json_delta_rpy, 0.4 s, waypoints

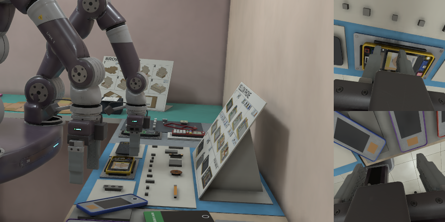R 354 -225 123, 0 0 -100, 0 -100 0, 94. L 359 211 52, 0 -1 -100, 16 -99 0, 30. Base. Camera 694 -1142 455, -17 97 -19, 98 18 5

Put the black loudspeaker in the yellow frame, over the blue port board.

{"right": {"position": {"x": 0.2, "y": 0.6, "z": -0.1}, "rotation": {"roll": -0.1, "pitch": 0.0, "yaw": 0.0}}, "left": {"position": {"x": 102.7, "y": 120.0, "z": -5.6}, "rotation": {"roll": 0.3, "pitch": 0.0, "yaw": 0.0}}}
